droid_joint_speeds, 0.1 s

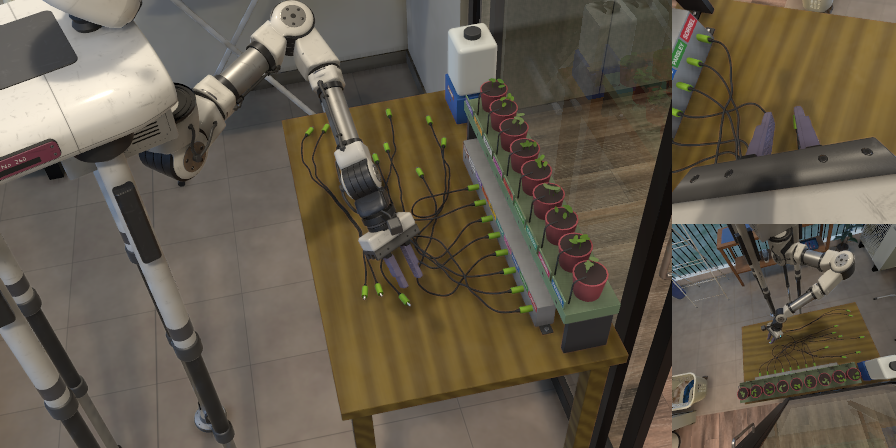R joints -27 103 114 130 -60 -32 -39, 563 -314 69, 11 -58 -81, -98 -18 0, 29. Torso joints 669. Base. Camera 37 -1233 1335, 27 64 -72, 88 -47 -10

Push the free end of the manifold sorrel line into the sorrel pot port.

[0.02, 0.08, 0.24, -0.02, -0.16, 0.31, 0.47, 0.74, 0.000, 0.000, 0.000, 0.00]
